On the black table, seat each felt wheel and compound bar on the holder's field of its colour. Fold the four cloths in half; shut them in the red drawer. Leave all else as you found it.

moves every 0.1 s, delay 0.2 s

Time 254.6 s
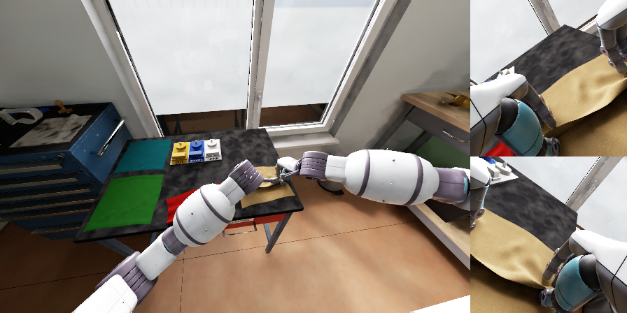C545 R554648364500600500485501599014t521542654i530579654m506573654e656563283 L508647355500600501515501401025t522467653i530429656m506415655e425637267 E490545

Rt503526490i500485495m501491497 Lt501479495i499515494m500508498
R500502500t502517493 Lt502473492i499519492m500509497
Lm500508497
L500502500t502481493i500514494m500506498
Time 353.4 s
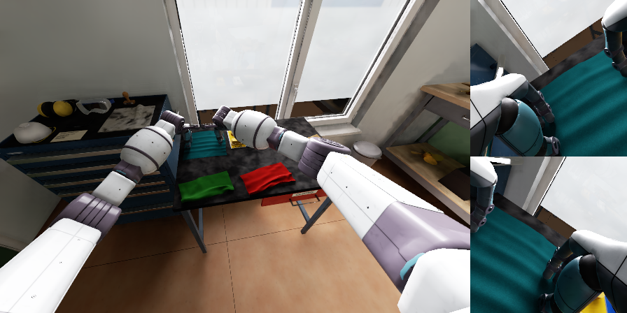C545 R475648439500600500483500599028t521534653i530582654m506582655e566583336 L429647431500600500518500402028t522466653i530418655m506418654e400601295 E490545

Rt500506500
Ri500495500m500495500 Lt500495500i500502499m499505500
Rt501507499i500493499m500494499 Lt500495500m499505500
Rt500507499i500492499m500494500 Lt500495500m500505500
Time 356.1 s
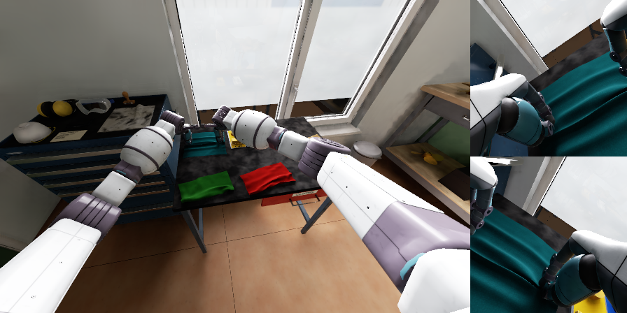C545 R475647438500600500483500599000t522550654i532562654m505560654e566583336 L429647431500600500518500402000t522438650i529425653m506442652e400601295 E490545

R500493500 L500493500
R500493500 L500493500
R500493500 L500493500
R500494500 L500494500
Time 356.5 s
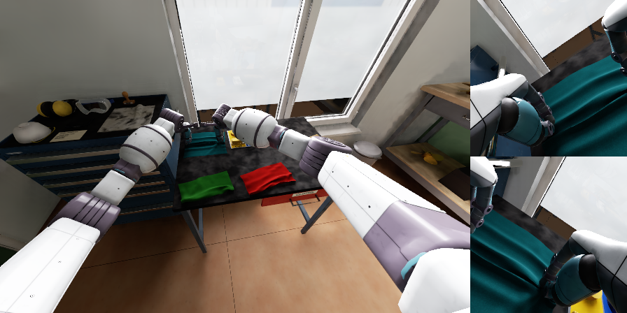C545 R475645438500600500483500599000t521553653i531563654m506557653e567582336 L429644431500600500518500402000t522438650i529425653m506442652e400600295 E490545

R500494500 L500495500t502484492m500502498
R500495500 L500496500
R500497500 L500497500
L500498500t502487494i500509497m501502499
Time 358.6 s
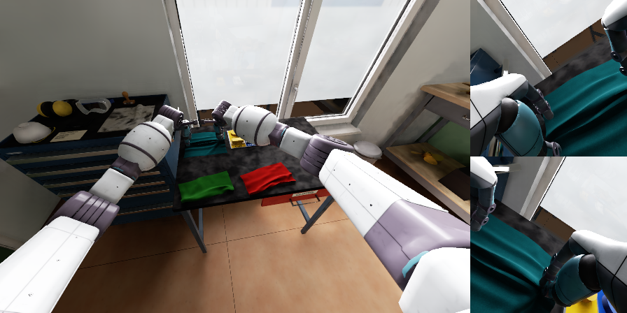C545 R475642438500600500483500599000t521554652i531564654m506557653e568581336 L430641431500600500518500402043t521474653i530411655m506411655e400599296 E490545

L500504501
L500504500
L500504500
L501505500
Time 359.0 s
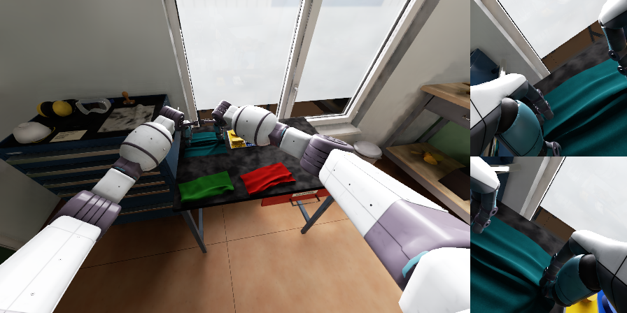C545 R475642438500600500483500599000t521554652i531564654m506557653e568581336 L430643432500600500517500401042t521473653i530411655m506411655e401600296 E490545

L501505500
L500504500
L500504500
L500503500
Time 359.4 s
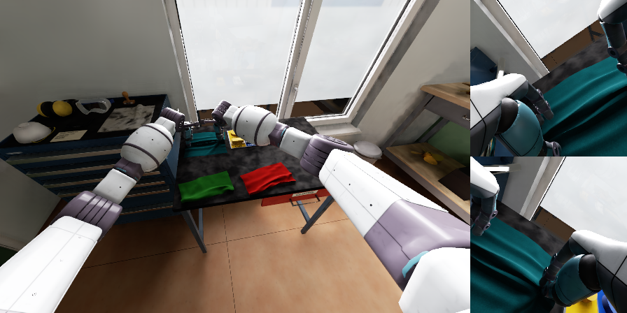C545 R475642438500600500483500599000t521554652i531564654m506557653e568581336 L430645432500600500517500401042t521473653i530411655m506411655e401600296 E490545

L500503500
hold
L500501500
hold
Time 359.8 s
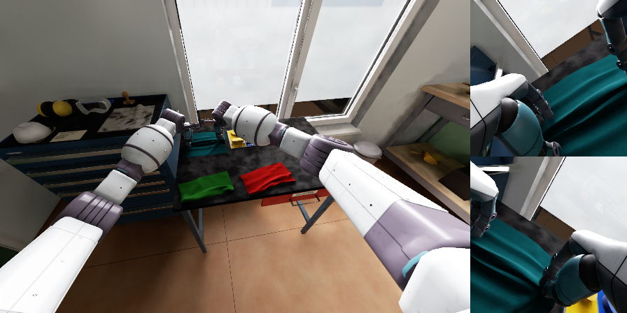C545 R475642438500600500483500599000t521554652i531564654m506557653e568581336 L430646432500600500517500401042t521473653i530411655m506411655e401601296 E490545

hold
L500502500
L500504500
L500505500
L500506500m500499500
Lm500499500
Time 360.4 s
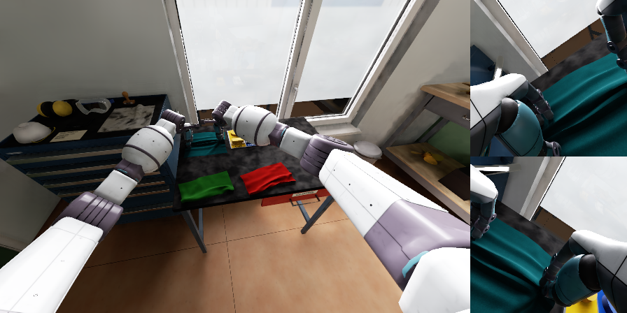C545 R475642438500600500483500599000t521554652i531564654m506557653e568581336 L430647432500600500517500401042t521473653i530411655m506411655e401601296 E490545

hold
L500504500
hold
Lt501500500m500499500
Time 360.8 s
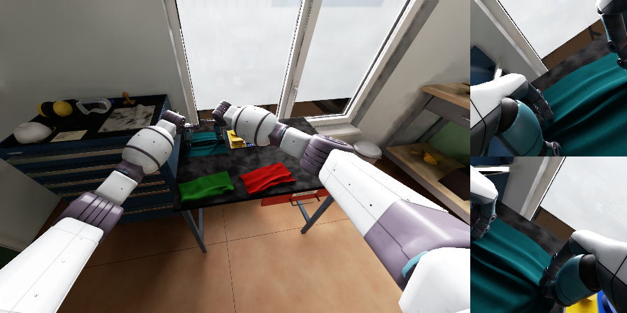C545 R475642438500600500483500599000t521554652i531564654m506557653e568581337 L430647432500600501517501401042t521473653i530411655m506411654e402601296 E490545

hold
L500503500
Lt501500501m500498501
Lt500497501i500504500m500502501
Lt500495500i500506500m500504500
Lt500494500m500505500
Lt500493500i500506500m500506500
Li500506500
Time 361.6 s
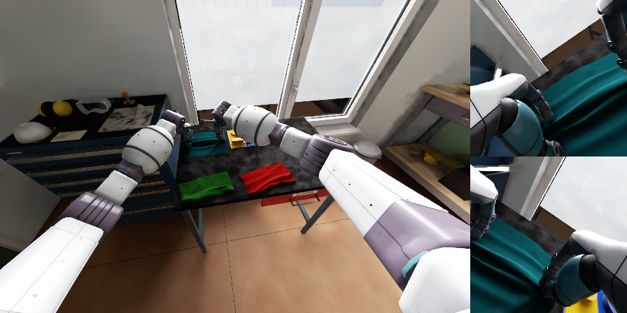C545 R475642438500600500483500599000t521554652i531564654m506557653e568581337 L430647432500600500517500401039t521472654i530414655m506412655e402601296 E490545

Lt500493500i500506500m500506500
Lt500492499i500506500m500506500
Lt500491499i500506500m500506500
Lt500490499i500506500m500506500
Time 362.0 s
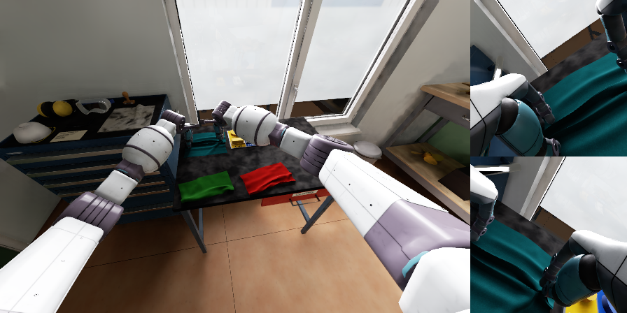C545 R475641438500600500483500599000t521554652i531564654m506557653e568581337 L430647432500600500517500401030t521469654i530421655m506417655e402601296 E490545

Rt502505498i498495498m500504500 L500503500t500493499i500507499m500506499
Lt500494500i500507500m500501500
Rt502507498i499494498 Lt500495500i500506500
Rt503517494i499486495m501498499 L499503499t500495500i500506500m500499500
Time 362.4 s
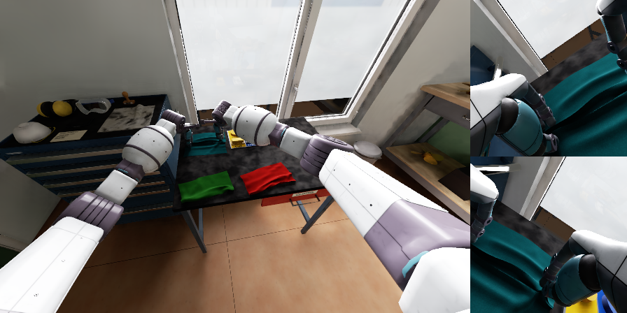C545 R475642438500600500483500599000t521554652i531564654m506558653e568581336 L430647432500600500517500401015t521460653i530428655m505423655e402601296 E490545

Rt502512495i500490496m500499500 Lt500494500i500508499
Rt501502498i500496498m500503501 L500504499t500494500i500504499
Rt500496500i500500499m499504502 Lt500494500
Rt500498500i500499500 L500504499t500493500
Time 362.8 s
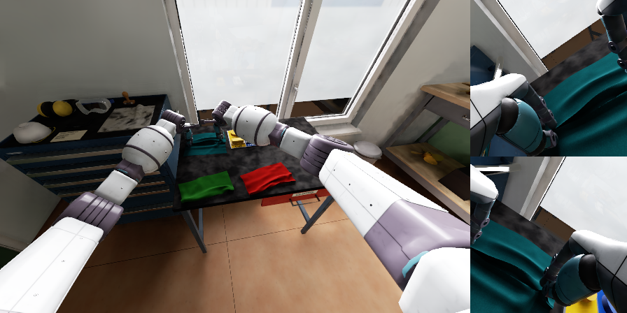C545 R475642438500600500483500599000t521554652i530565655m506560653e568581337 L430647432500600500517500401008t521455654i530432656m506423655e402601296 E490545

Rt500499500i500499500 Lt500492499
Lt500493498i499507498m500502499
Lt501490496i499510497m500504499
Lt501487495i499513496m500505499
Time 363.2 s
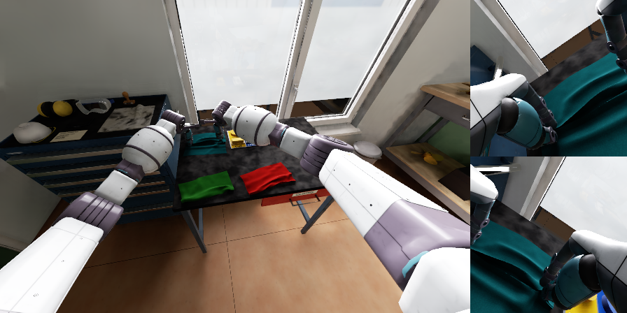C545 R475641438500600500483500599000t520551652i531565655m505564655e568581337 L430647432500600500517500401004t521451655i530431656m506423655e401601296 E490545

L499503500
hold
Rt501502500m500499500 L499504500
hold
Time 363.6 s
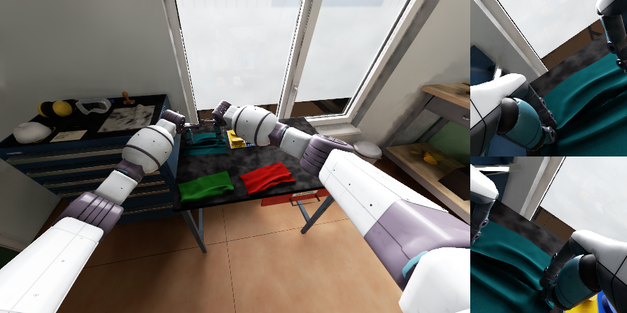C545 R475642438500600500483500599000t520551652i531565655m505564655e568581337 L430647432500600500517500401000t521450654i530433656m506427654e402601296 E490545

Rm501499499
Ri499499499 L499503500
hold
hold
Ri500498500
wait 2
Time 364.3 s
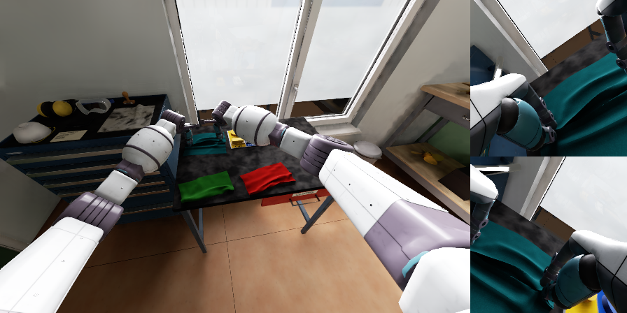C545 R475642438500600500483500599000t520552652i530565654m506564654e568581337 L430647432500600500517500401000t521450654i530433656m506427654e402601296 E490545

Rt501499500i500501500m500502500 L499502500
Rt501488501i501513502m499512501 L499501500
Rt501477501i500523501m500520502 L499498500
Rt501475500i500521500m500521500 L499496500
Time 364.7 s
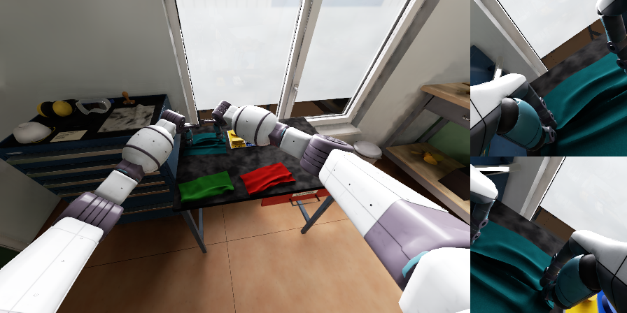C545 R475642438500600500483500599000t520551652i531566655m506565654e568581337 L430647432500600500517500401000t521450654i530433656m506427654e402601296 E490545

Rt500483500i499516499 L499494500
Rt500492500m500509499 L500493500
L500492500
Rt501500500i499500499 L500492500
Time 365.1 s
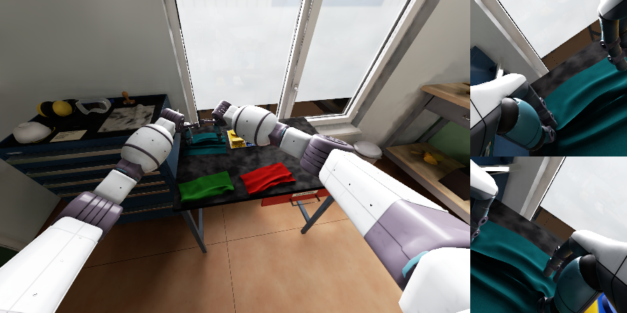C545 R475642438500600500483500599042t521526653i531589655m506587654e568581336 L430645432500600500517500401000t520449653i530434656m506427654e401600296 E490545

L499492500
L499493500
L499494500
L499495499
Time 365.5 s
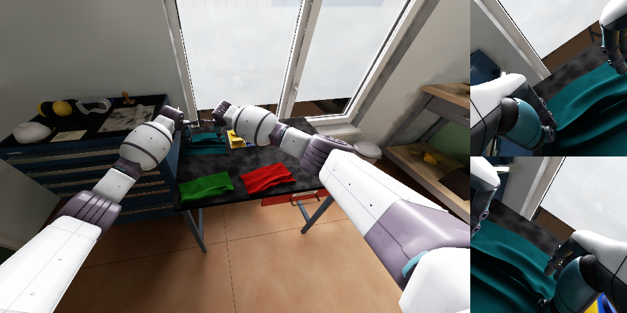C545 R475642438500600500483500599045t521525653i529590654m506591655e568581336 L430641432500600500517500401000t520448653i530434656m506428654e401600296 E490545

L499496500
L499497500
hold
hold
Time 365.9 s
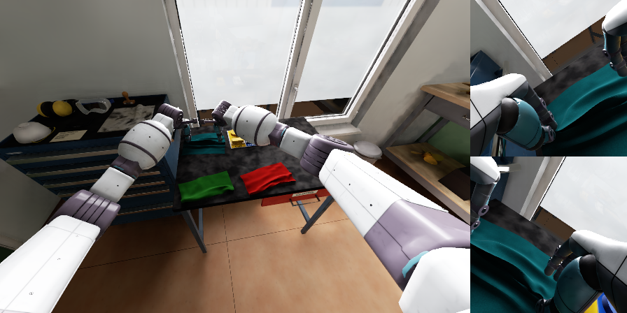C545 R475642438500600500483500599045t521525653i529590654m506591655e568581336 L430640432500600500517500401000t519448653i530434656m506428654e400599296 E490545

hold
R500501500
R500502499
R499503499
R499505500
R499507500
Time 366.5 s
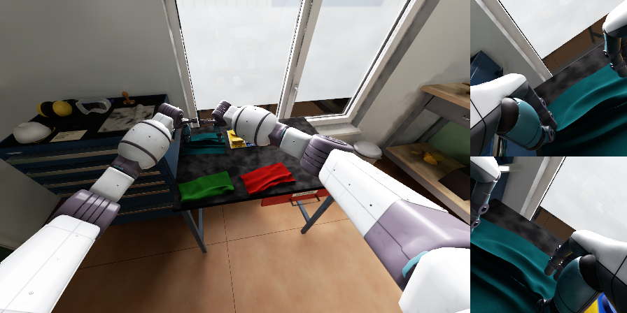C545 R475642438500600500483500599045t521525653i529590654m506591655e568581336 L430639432500600500517500401000t519448653i530435656m506428654e400599296 E490545

R500508499
R500507499
R500505500
R500504500
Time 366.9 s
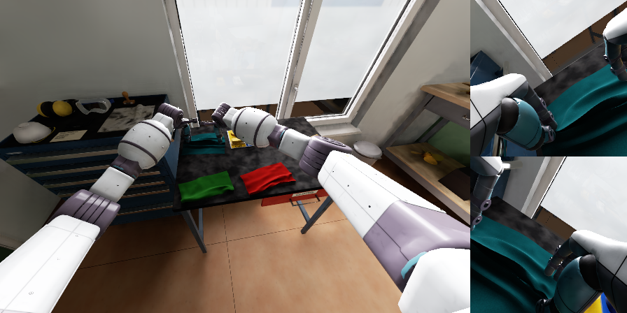C545 R475644438500600500483500599045t521525653i529590654m506591655e567582336 L430639432500600500517500401000t519448653i530435656m506428654e400599296 E490545

hold
R500501500
hold
hold
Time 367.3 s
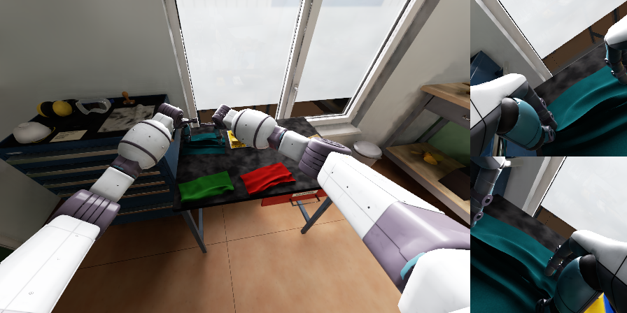C545 R475646438500600500483500599045t521525653i529590654m506591655e567583336 L430639432500600500517500401000t519448653i530435656m506428654e400599296 E490545

R500501500
R500504500
R500506500
R500507500
R500506500
hold
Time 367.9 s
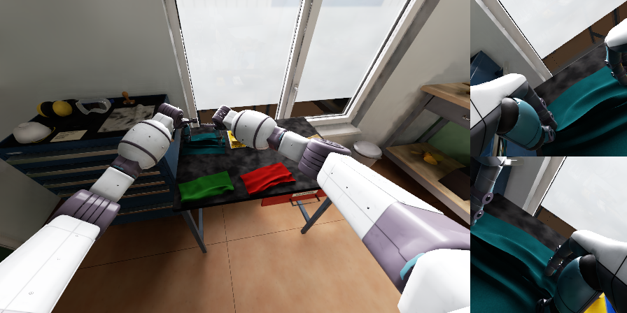C545 R475647438500600500483500599045t521525653i529590654m506591655e566584335 L430639432500600500517500401000t519448653i530435656m506428654e400599296 E490545

R500505500m500501500
R500504500
L500501501
hold
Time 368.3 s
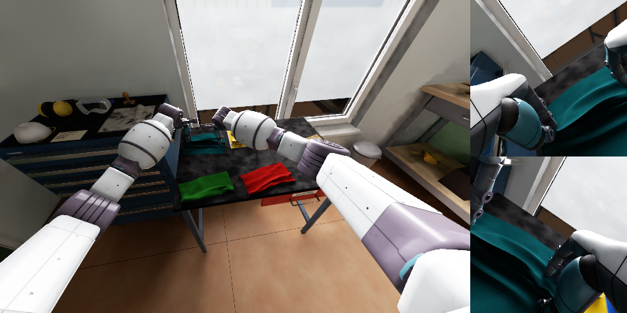C545 R475648438500600500483500599045t521525653i529590654m506590654e566584336 L430639432500600500517500401000t519448653i530435656m506428654e400599297 E490545

Rm500501501
hold
Rt500503500i501497500m500498500
Rt500505500i500496500m500495500
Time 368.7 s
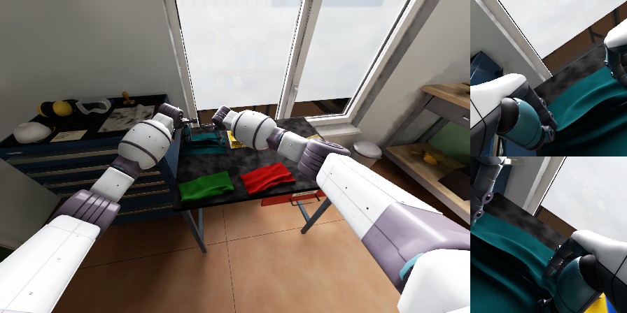C545 R475648438500600500483500599045t521525653i529590654m506590654e566584336 L430639432500600500517500401000t519448653i530435655m506428654e400599297 E490545

Ri500496500 Lt503493498
R501503500i500496500m500496500
Rt501505500i500496500m500495500
R501504501t501505500i500495500 Li500506497
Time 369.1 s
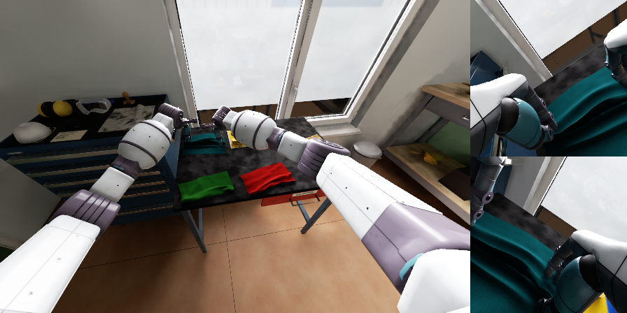C545 R475648438500600500483500599040t521526653i530587654m506586654e566584336 L430639432500600500517500401000t518446652i530436655m506428654e400599297 E490545

Rt500506500i500495500m500495500
Rt500507500i500495500m500495500
Ri500495500m500495500 Lt504496499i499505498m500499500
R501504501t500503499i500495500m500495500 Lt503500500i500502499m500498500
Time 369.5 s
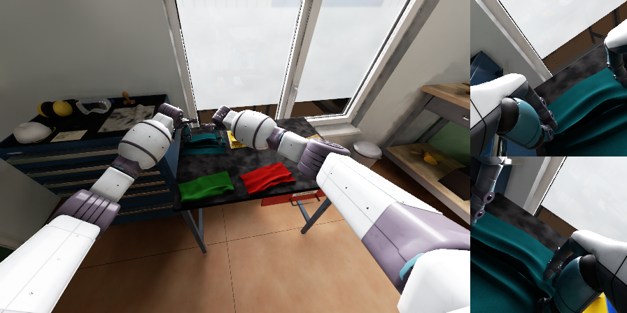C545 R475648438500600500483500599034t521527654i530582655m506581654e566584336 L430639432500600500517500401000t518445652i530435655m506428654e400599297 E490545

Ri500495500m500495500
Ri500495500m500495500
Ri500494500m500495500 Lt502500499
Ri500494500m500495500
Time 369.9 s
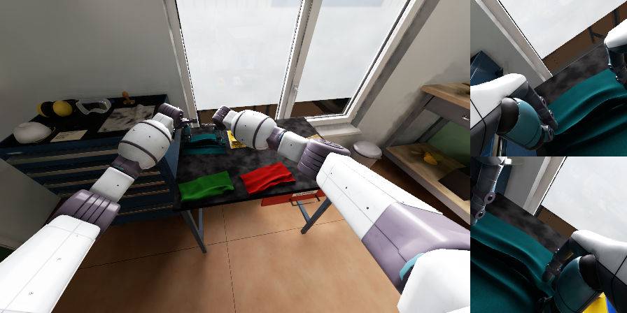C545 R475648438500600500483500599027t521528653i530576655m506575654e566584336 L430639432500600500517500401000t519446652i531435655m506426654e400599297 E490545

Ri500494500m500495500
Ri500492499m500495500
Ri500491499m500495500 Lt502499500
Ri500495498m500495500
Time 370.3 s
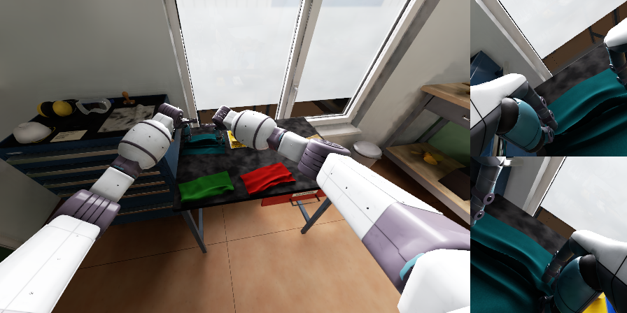C545 R475647438499600501483499599021t521530653i530573656m506569655e566584335 L430639432500600500517500401000t519447651i531435655m506426654e400599297 E490545

Rm500495500 Lt502504502i500499501m500502501
Rt500504500i500494498m500500499 Lt502503501m500503501
Rt501507499i500494499m500499499 Lm500504501
Rt501511498i500492498m500498498 Lm500505500
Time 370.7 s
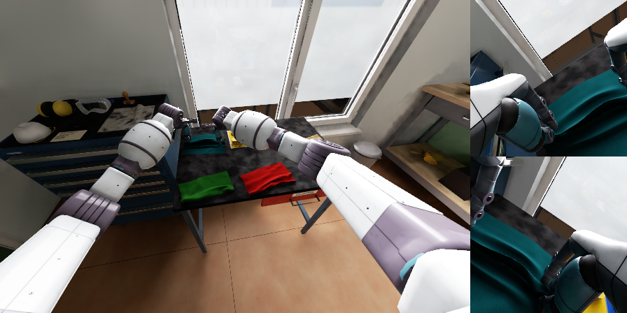C545 R475647438500600501483499599015t521530653i530568654m506564655e566584335 L430639432500600500517500401000t519449652i531434655m506426654e400599297 E490545

Rt501511498i499493498 Lt501499500m500506499
Rm500497499 Li500501499m500506499
Rt500506499i500497500 Lt501500500i499503499m500500499
R500504500t500506499 Lt501496499i499505498m500500499
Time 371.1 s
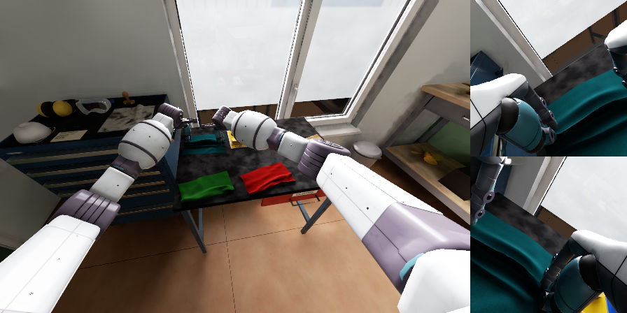C545 R475648438500600500483500599003t522537652i529560653m506562653e566584335 L430639432500600500517500401000t520450653i531434656m506433654e400599297 E490545

Rt501507499i500497499m501498500 Lt502492497i499508497m500500499
Rt501507499i500496499 Lt502495498i499505498m500501500
R501504501t501507499m500497500 Lt501499500i500502500m500499501
Lt501500500
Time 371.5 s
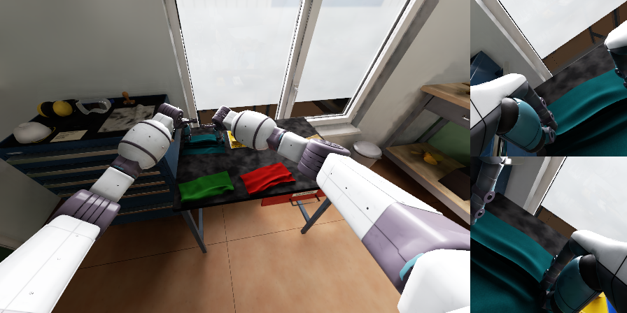C545 R475648438500600500483500599001t521539652i530559653m506561653e566584336 L430639432500600500517500401000t520449652i530436655m506434653e400599297 E490545

Rt501508498i499495498m500497499
Rt501509498 Li500502499
hold
hold
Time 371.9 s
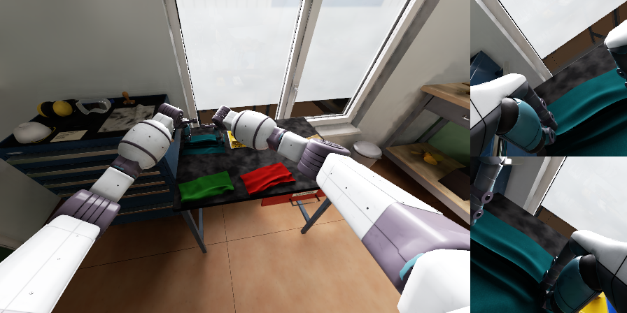C545 R475648438500600500483500599000t521538653i530558653m506559653e566584336 L430639432500600500517500401000t520450653i530436655m506433654e400599297 E490545

hold
Lt501500500i500499500m500498500
Lt501510501i500488502m500490501
Lt501518501i501477501m500487500
Lt501523501i500479500m500482500
